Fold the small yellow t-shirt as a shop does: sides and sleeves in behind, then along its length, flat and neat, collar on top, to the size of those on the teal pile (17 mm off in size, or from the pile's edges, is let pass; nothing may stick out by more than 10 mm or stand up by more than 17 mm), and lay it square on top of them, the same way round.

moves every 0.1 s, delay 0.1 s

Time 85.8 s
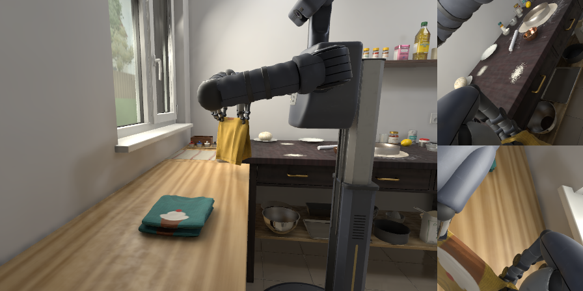C510 R506520562515598514430520432001t514535625i522550626m509551626r488547622l472549609e577480620 L532520535515598514430521432003t516465625i521447626m504447626r487452623l472451609e497495437

R500499500500500500500
R500500500
L500499500
hold
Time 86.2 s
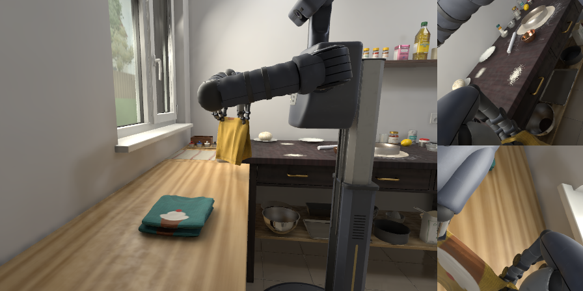C510 R506520562515598514429521432001t514535625i522550626m509551626r488547622l472549609e577480620 L532520535515598514429520433003t516465625i521447626m504447626r487452623l472451609e497495438

hold
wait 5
B500500506
B501500517
B502500530
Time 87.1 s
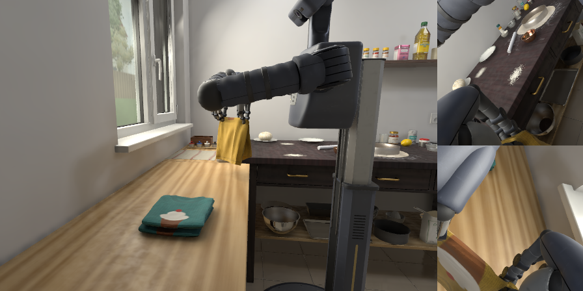C510 R505520561515598514430521432001t514535625i522550626m509551626r488547622l472549609e574480619 L532520534515598514430520432003t516465625i521447626m504447626r487452623l472451609e498495436

R498500498 L499500498 B502500542
B503500553
R499499498 L499500498 B504500562
B504500568
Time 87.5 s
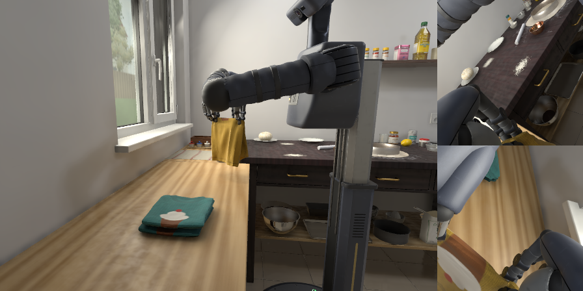C510 R494520547513598516440521423001t514535625i522550626m509551626r488547622l472549609e552480613 L524520524513598516440520423003t515465625i521447626m504447626r487452623l472451609e505495420

B504500573
B504500577
R501500499 B504500578
B504500576
